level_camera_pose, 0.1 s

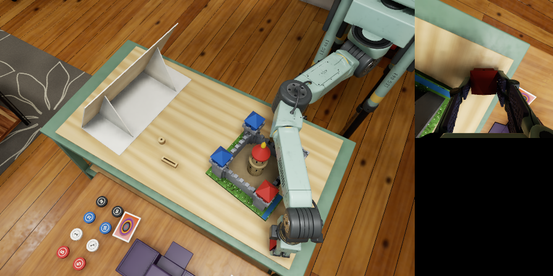R 208 939 159, -1 100 0, -14 0 -99, 48. Base. Camera 985, 0 88 48, 100 0 0
R552735290499600500486500401048 B500500500

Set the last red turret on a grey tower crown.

R552734290499600500486500401038
